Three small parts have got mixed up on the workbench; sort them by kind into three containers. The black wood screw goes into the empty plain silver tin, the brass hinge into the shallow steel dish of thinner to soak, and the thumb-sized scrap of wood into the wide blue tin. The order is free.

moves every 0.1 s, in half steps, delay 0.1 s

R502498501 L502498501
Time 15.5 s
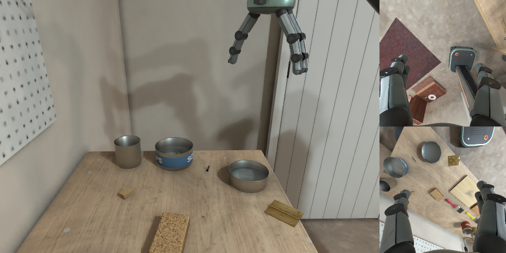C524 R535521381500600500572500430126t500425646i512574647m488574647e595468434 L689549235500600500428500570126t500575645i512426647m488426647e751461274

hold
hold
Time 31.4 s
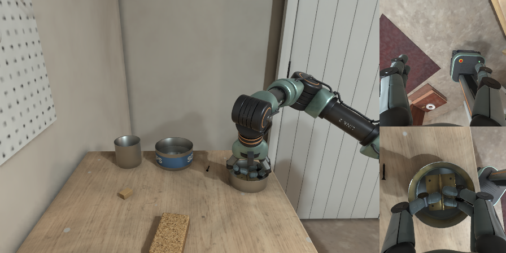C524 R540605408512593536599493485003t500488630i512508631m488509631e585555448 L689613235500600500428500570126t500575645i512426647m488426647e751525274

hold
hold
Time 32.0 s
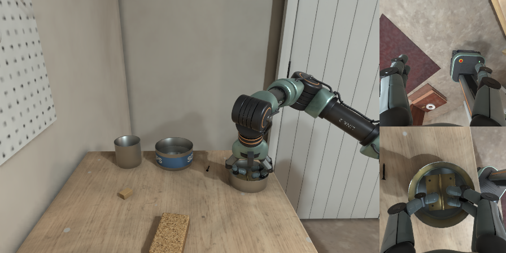C524 R540605408512593536599493485013t500484630i512514631m488514631e585555448 L689613235500600500428500570126t500575645i512426647m488426647e751525274

R490466508492498503500
R465464519489494504500
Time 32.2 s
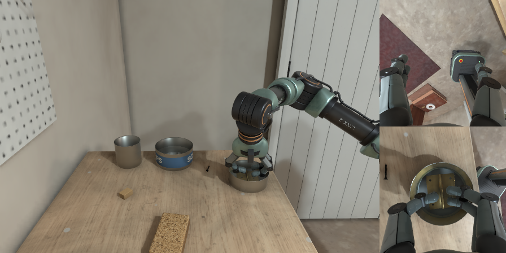C524 R540603408512593534599493485013t500484630i512514631m488514631e586554448 L689613235500600500428500570126t500575645i512426647m488426647e751525274

R441472528485488504500
R422484535481482502500
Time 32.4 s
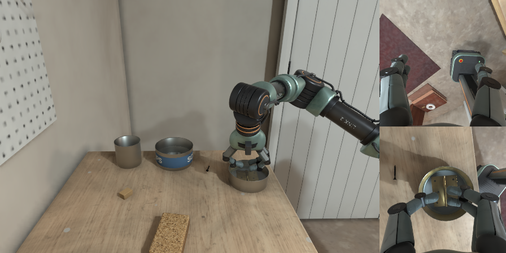C524 R537599410510595530599494487013t500484630i512514631m488514631e586553448 L689613235500600500428500570126t500575645i512426647m488426647e751525274

R419494538481482502500
R422498535485482504500
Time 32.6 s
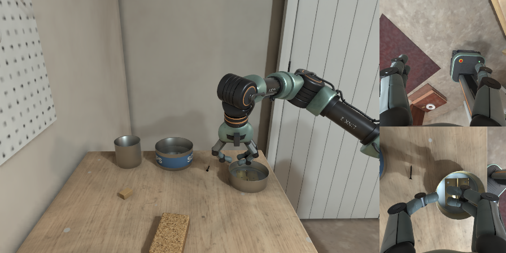C524 R528597413507597524600494494013t500484630i512514631m488514631e586553447 L689613235500600500428500570126t500575645i512426647m488426647e751525274

R436502528489486506500
R459504518491492505500
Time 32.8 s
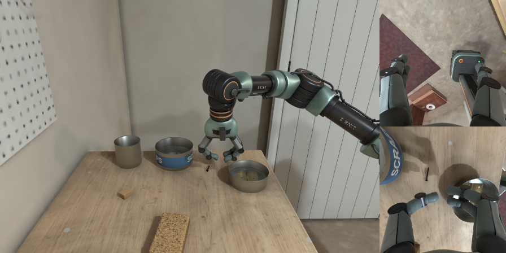C524 R519598417505598518600494501013t500484630i512514631m488514631e585552445 L689613235500600500428500570126t500575645i512426647m488426647e751525274

R477506511
R493502506499498502500
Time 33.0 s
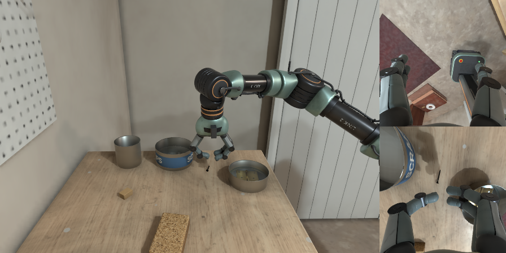C524 R514598419504599515600496504013t500484630i512514631m488514631e583552443 L689613234500600500428500570126t500575645i512426647m488426647e751525274

hold
hold
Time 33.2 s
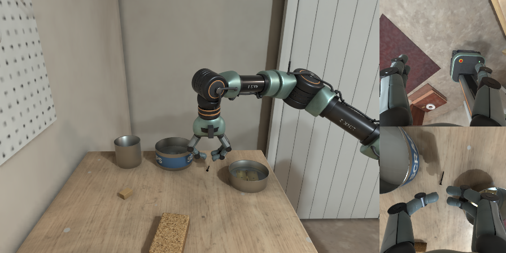C524 R512599420503599514600496505013t500484630i512514631m488514631e583552443 L689613235500600500428500570126t500575645i512426647m488426647e751525274

hold
hold
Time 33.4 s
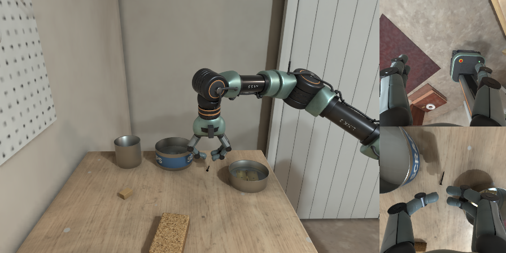C524 R512599420503599514600496505013t500484630i512514631m488514631e583552443 L689613235500600500428500570126t500575645i512426647m488426647e751525274

R502508510496496498500t500497500i500504500m500504500
R503518521493492497500
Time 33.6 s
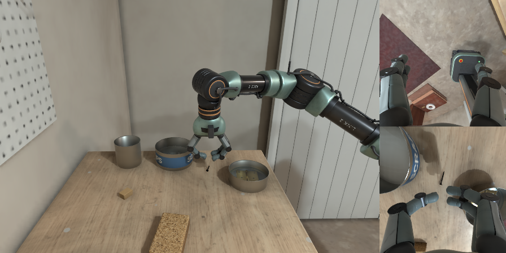C524 R512599420503599514600496506013t500484630i512514631m488514631e583552443 L689613235500600500428500570126t500575645i512426647m488426647e751525274

R505532528489484495500
R505544528485480493500
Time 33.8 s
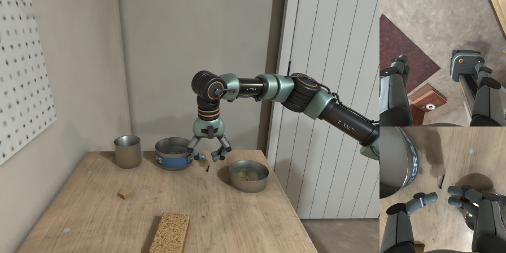C524 R513602422504599511599495510018t500482630i512517631m488517631e583556446 L689613234500600500428500570126t500575645i512426647m488426647e751525274

R502542519489484495500
R501534507495490497500
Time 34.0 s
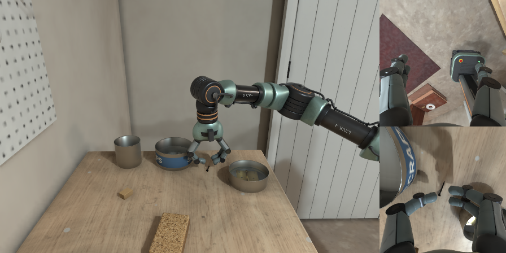C524 R513607425506600505598493518019t500481630i512518631m488518631e582564450 L689613235500600500428500570126t500575645i512426647m488426647e751525274

R504522500
R504514500
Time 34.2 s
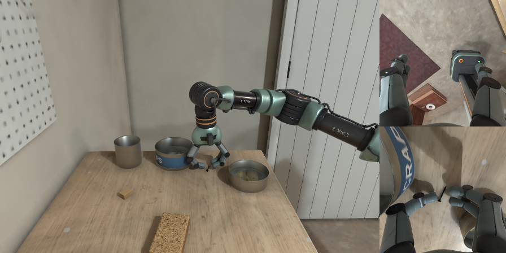C524 R513611426507600504598493521020t500481630i512518631m488518631e581569451 L689613235500600500428500570126t500575645i512426647m488426647e751525274

hold
R504504502
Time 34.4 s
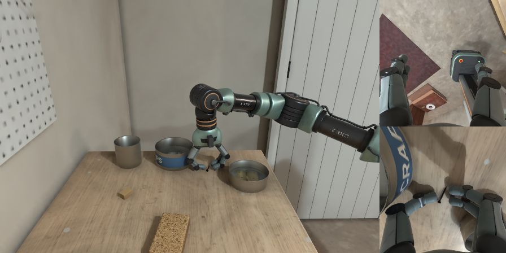C524 R513612425506600504598493521019t500481629i512518631m488518631e581572452 L689613234500600500428500570126t500575645i512426647m488426647e751525274

Rt500499501m500500499
hold
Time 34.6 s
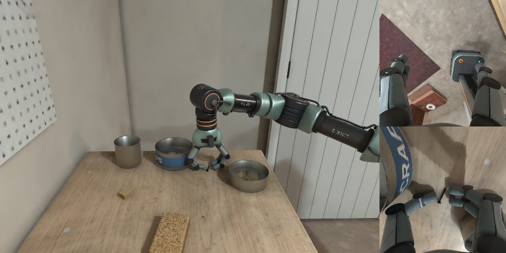C524 R513612425506600504598493521019t500481629i512518631m488518631e581573452 L689613234500600500428500570126t500575645i512426647m488426647e751525274

Rt500505501i500495499m500495499
Rt500504501i500495500m500495500
Rt500504501i500495500
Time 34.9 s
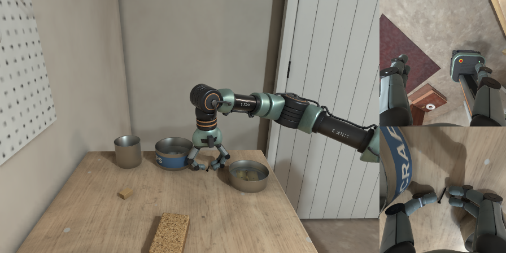C524 R513612425506600504598493521019t500482628i512518631m488518630e581573452 L689613234500600500428500570126t500575645i512426647m488426647e751525274

Rt500502501i500495500m500495500
Rt500502501i500495500m500495500
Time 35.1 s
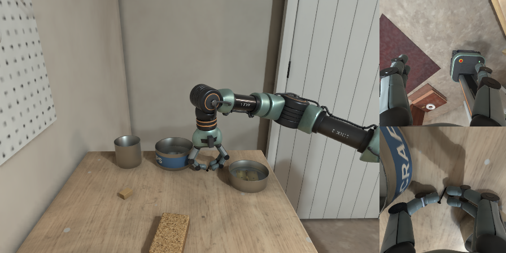C524 R513612425506600504598493521011t500485628i512514631m488514630e581573452 L689613234500600500428500570126t500575645i512426647m488426647e751525274

Ri500495500m500495500
Rt500503501i500495500m500495500
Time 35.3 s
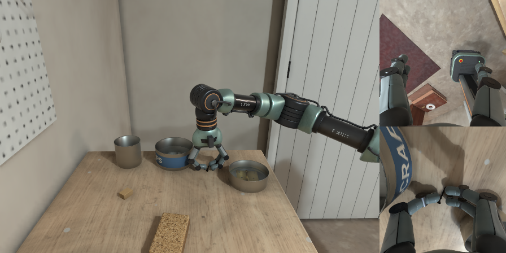C524 R513612425506600504598493521008t500486628i512511631m488511630e581573452 L689613234500600500428500570126t500575645i512426647m488426647e751525274

Rt500503501i500495500m500495500
Rt500503501i500495500m500495500
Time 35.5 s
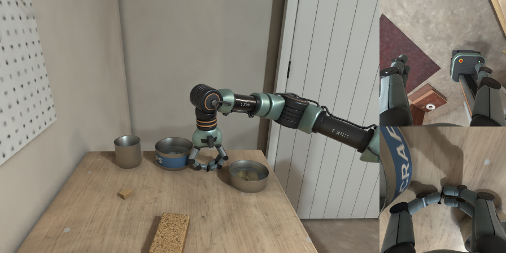C524 R513612425506600504598493521004t500487628i512509631m488509630e581573452 L689613234500600500428500570126t500575645i512426647m488426647e751525274

Rt500503501i500497500
Rt500499500i500499499m500500499
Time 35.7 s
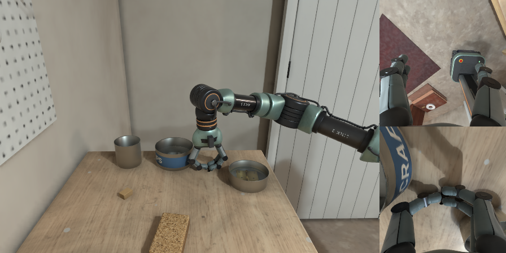C524 R513612425506600504598493521000t500489629i512506631m488506630e581573452 L689613234500600500428500570126t500575645i512426647m488426647e751525274

Rt500502498i500499498m500499498
R502502501
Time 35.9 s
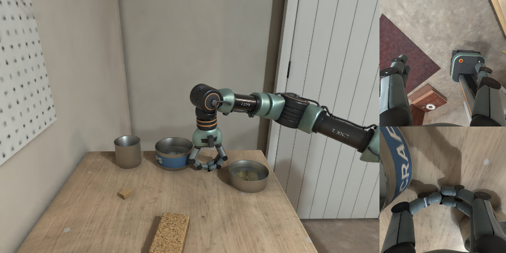C524 R513612425506600504598493521000t500489629i512505631m488506631e581573452 L689613234500600500428500570126t500575645i512426647m488426647e751525274

R502494501t500503499i500498499m500497499
R502484501
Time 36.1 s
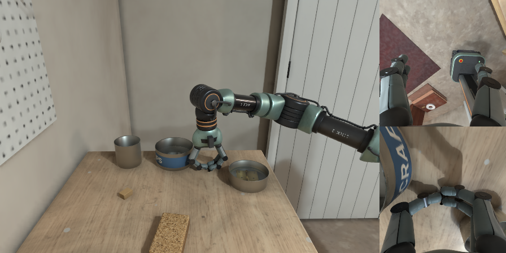C524 R513612425506600504598493521000t500489628i512505630m488506630e581573452 L689613235500600500428500570126t500575645i512426647m488426647e751525274

R503474499
R503466499
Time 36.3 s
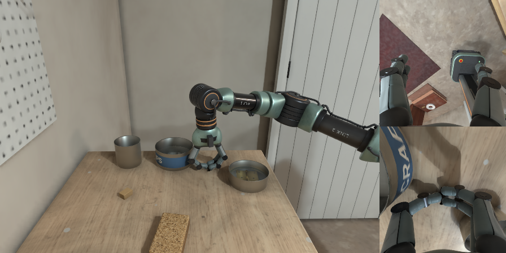C524 R513611426507600504598493521000t500489629i512505630m488506630e581570451 L689613235500600500428500570126t500575645i512426647m488426647e751525274

R502462501
R502462501
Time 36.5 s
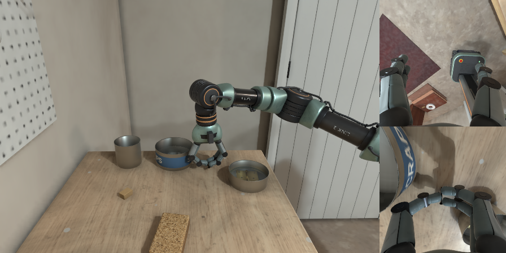C524 R513607425507600504598493521000t500489629i512505630m488506630e582566450 L689613235500600500428500570126t500575645i512426647m488426647e751525274

R502474501
hold
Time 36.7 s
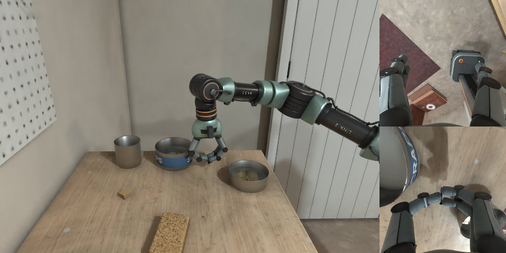C524 R513603425507600504598493521000t500489629i512505630m488506630e582561449 L689613235500600500428500570126t500575645i512426647m488426647e751525274

hold
hold
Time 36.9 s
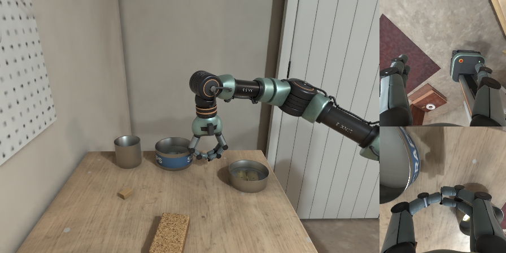C524 R513602425507600504598493521000t500489629i512505630m488506630e583560448 L689613235500600500428500570126t500575645i512426647m488426647e751525274

R502478501501498507500
R497458501501492516500
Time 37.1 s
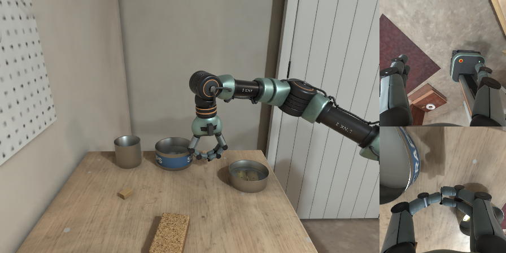C524 R512602425506600504598493521000t500489629i512505630m488506630e583560448 L689613235500600500428500570126t500575645i512426647m488426647e751525274

R481440502503478523500
R462430507507462528500
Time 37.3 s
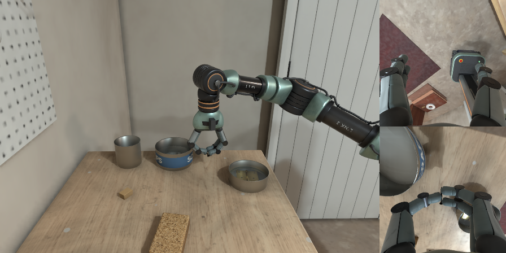C524 R511597426498600505597500526000t500489629i512505630m488506630e584560449 L689613235500600500428500570126t500575645i512426647m488426647e751525274

R443438509511452529500
R427454510513448530500
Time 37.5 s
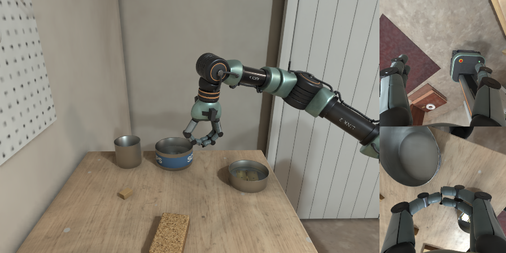C524 R506589426487599507591509541000t500489629i512505630m488506630e585554448 L689613235500600500428500570126t500575645i512426647m488426647e751525274

R415470514517446530500
R409482516521446532500
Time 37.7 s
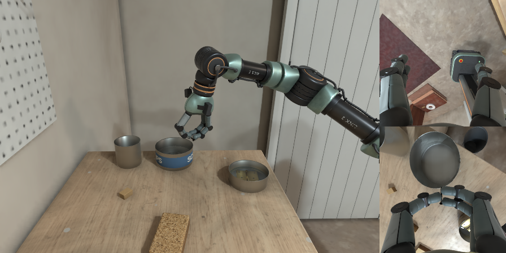C524 R496585428475596508579516559000t500489629i512505630m488506630e585550444 L689613234500600500428500570126t500575645i512426647m488426647e751525274

R412492515525448531500
R411496516528448530500
